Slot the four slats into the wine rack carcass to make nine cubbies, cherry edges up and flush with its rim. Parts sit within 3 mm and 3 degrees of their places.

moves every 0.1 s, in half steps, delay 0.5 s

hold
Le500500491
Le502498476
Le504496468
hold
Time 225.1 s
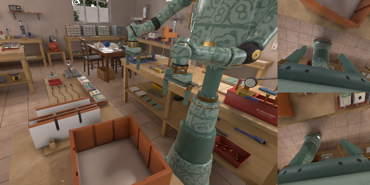C526 R493572486501600500441500581110e530506548 L542579397499600500441499581110e615527407

hold
R502498501 L502498501
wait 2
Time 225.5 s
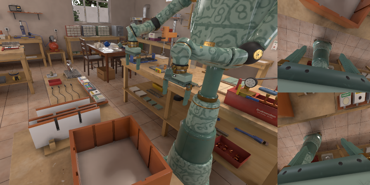C526 R493572486501600500441500581110e530506548 L542579397499600500441500581110e615527404

hold
B502499504
B505498515
B509497528
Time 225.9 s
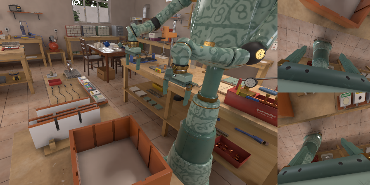C526 R493572486501600500441500581110e530506548 L543579397499600500441499581110e615526402

B514496540
B519494551
B522493561
B524493568
B526493572
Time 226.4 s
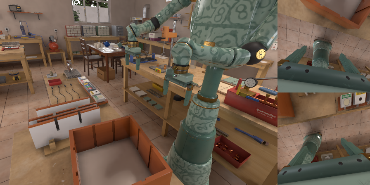C526 R492572482501600500438500579110e524506543 L544579395499600500438499579110e616526401

B527492575
B526492574
B526493571
B524493566
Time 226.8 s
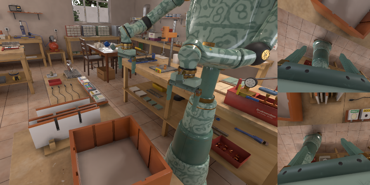C526 R483572462501600500428500569110e509506528 L547579382499600500428499570110e618526399

B521494560
B518495551
B514495540
B510496527
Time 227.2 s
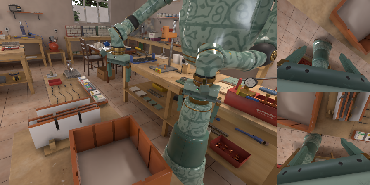C526 R477572427501600500414500552110e487506498 L556579364499600500414499552110e622526396

B505498513
hold
hold
hold
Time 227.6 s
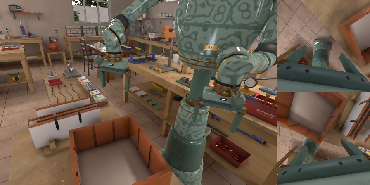C526 R477572398501600501406500535110e474506469 L567579350499600500406499535110e626526394

hold
hold
E497500
E479499
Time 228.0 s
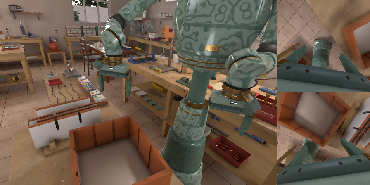C526 R478572389501600501405500530110e471506461 L570579346499600500405499530110e627526394

E450498
E420497
E406496
E413496
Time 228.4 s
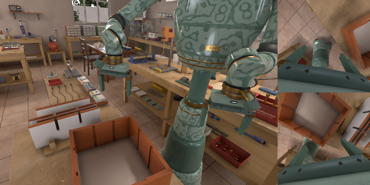C526 R478572390501600501405500530110e471506461 L570579347499600500405499530110e626526394

E440497
hold
hold
hold
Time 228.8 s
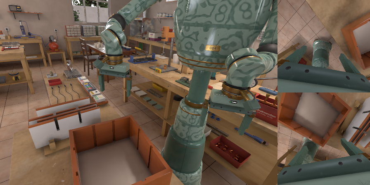C526 R478572390500600501405500530110e471506461 L570579347499600500405499530110e626526394

hold
hold
hold
hold
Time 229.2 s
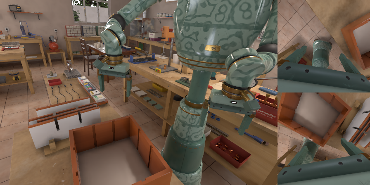C526 R478572390501600501405500530110e471506461 L570579347499600500405499530110e626526394

Le513496482
Le530490462
Le537484450
Le535478446
L501498498e532472446
Le527468446
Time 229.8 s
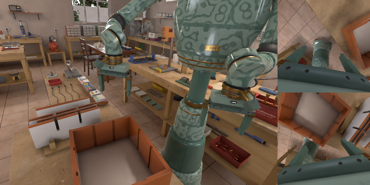C526 R478572390501600501405500530110e471506461 L570579347499600500405499530110e628526392

Le523464448
Le518460449
R500498500500500500460 L501498498e514458451
R490492503500504500460 L501488498e510468465
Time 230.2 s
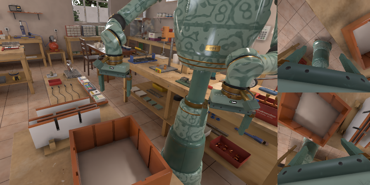C526 R478572390501600501405500530110e471506461 L570579347500600499405500531110e633523384

R475484507500508500460 L500474500e510480480
R452470515500514500460 L500452503
R432458522500520500460 L499428502
R415448525500524500481 L499412502
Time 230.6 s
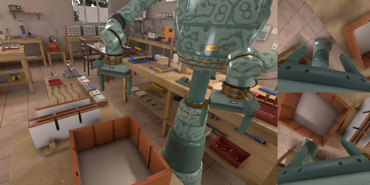C526 R478572390501600501405500530110e471506461 L570579347500600499405500531110e638515373

R412446525500526500500 L500404500
R410444526500526500500 L500400497
R408442524500526500500 L500398497
R410442526499526502500 L500398500500498500500
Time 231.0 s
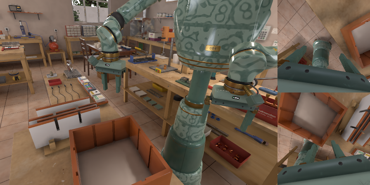C526 R473569391501600501407500536035e469503463 L570574347499600500405499531110e640510367

R410444526499526502500 L499398502
R410444526500526500500e490472500 L500404500
R410444526500526500500e493482492 L498414499
R412446525500526500500e492480487 L498432499
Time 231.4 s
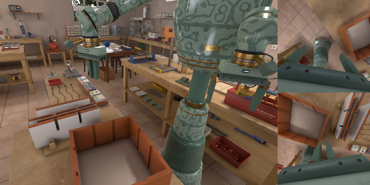C526 R451555397501600500417500555016e461489468 L570551347499600500405499531110e643499358

R418450524502524501500e494484481 L500454500
R437460518500520503500 L500478500
R459474512499514502500 L500492500
R480486507 L502498501
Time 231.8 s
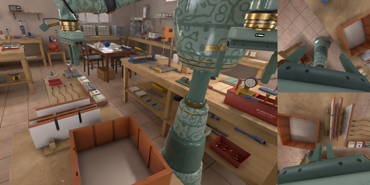C526 R430543403501600500429501571016e459482469 L571530347499600499405499530110e642485351

hold
R500500500502500501500
hold
hold
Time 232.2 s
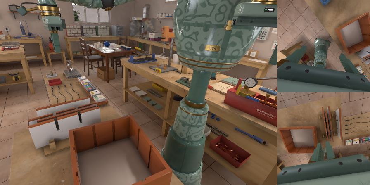C526 R415534407501600500441501581016e458480466 L570521347499600499405499530110e642480350

hold
R502502501 L502502501
R502508501e499506502 L502510501e504494495
R500516500e497512500 L500518500e504490491
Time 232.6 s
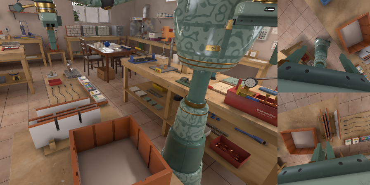C526 R413533407500600500443500582016e458479464 L570521347499600499405499530110e642480350

R500524500e497520500 L500524500e504496491
R500532500e499530502 L500532500e505506494
R502540501e499534502 L500540500e505514494
R502548501e499538502 L502546501e504522495
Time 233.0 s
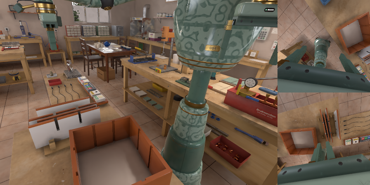C526 R413533407500600500443500582016e458479464 L570522347499600500405499530110e642480350

R502550501e500542500 L503548500e502526497
R500544500e500538500 L502544501e502526497
R500538500e500536500 L500538500e501526498
R500534500e499534502 L500536500e501524498
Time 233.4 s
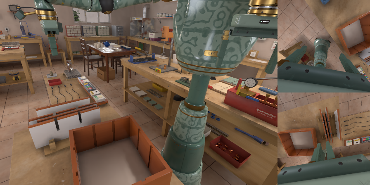C526 R413540407500600500443500582016e457484465 L570529347499600499405500530110e643480348

R502536501e499536502 L500536500e500526497
R502538501e499538502 L502540501e501530498
R500538500e500538500 L502538501e501530498
R500536500e500536500 L500536500e501528498
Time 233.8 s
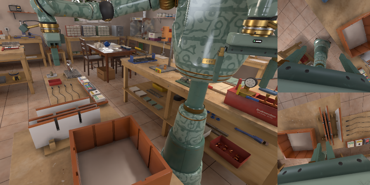C526 R413551407500600500443500582016e457494465 L570540347499600500405500530110e643487347

R502536501e499534502 L500536500e500528497
R502540501e499536502 L502540501e500530497
R500540500e498540499 L500540503e500532497
R500540500e498540499 L500540500e500532497
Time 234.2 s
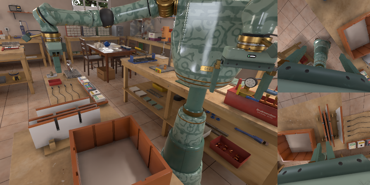C526 R413559407500600500443500582016e457501465 L570548347500600500405500530110e643491347

R502540501e499540502 L500540500e500534497
R502540501e499538502 L500540500e500534497
R500540500e498538499 L502540501e500532497
R500540500e498538499 L502540501e500532497
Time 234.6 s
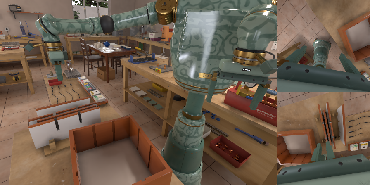C526 R413567407500600500443500582016e457509465 L570556347499600500405500530110e643498346

R502538501e499538502 L500540500e500532497
R502536501e499536502 L500536500e500532497
R500538500e498534499 L502538501e500530497
R500536500e498534499 L502536501e501528496
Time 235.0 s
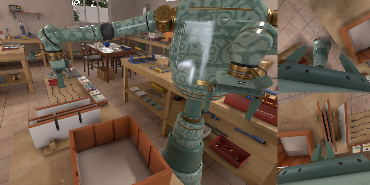C526 R413578407500600500443500582016e456519465 L570566347499600500405500530110e643507346

R502536501e497536500 L500536500e501530496
R502540501e499536502 L500540500e501532496
R500536500e497532500 L502536501e501530496
R500536500e497534500 L500536500e501530496
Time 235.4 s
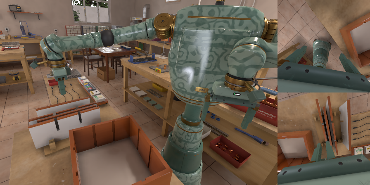C526 R413585407500600500443500582016e456525465 L570574347499600500405500530110e643512345

R502538501e497538500 L500540500e499532494
R502542501e499538502 L500542500e499530494
R500540500e497534500 L502538501e499528494
R500532500e496530502 L502532501e499524494
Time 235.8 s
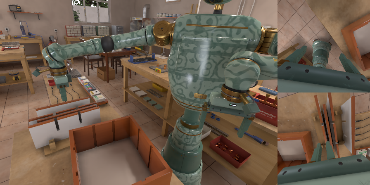C526 R413594407500600500443500582016e456533465 L570583347499600500405500530110e643519344

R502524501e496528502 L502524501e499520494
R502516501e499518502 L500516500e499508494
R500508503 L500508500e498498499
Le500496500
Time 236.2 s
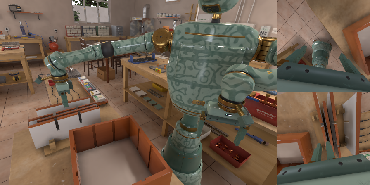C526 R413604407500600500443500582016e455543466 L570592347499600500405500530110e643527343

hold
hold
hold
R500500500
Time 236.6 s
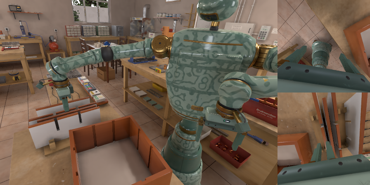C526 R413607407500600500443500582016e455547466 L570596347500600500405500530110e642529342

R500506500
R499516502
R498528503
R498542503500500503500
R498546503
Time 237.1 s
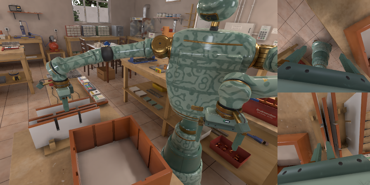C526 R413607407500600500443500582016e455547466 L570596347500600500405500530110e642529342

R499542502
R500534500
R500528500
R500518500
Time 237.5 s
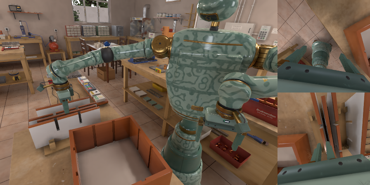C526 R412613408500600500443500582016e455549466 L570596347500600500405500530110e642529342

R502508501
hold
hold
R500498500500500500484
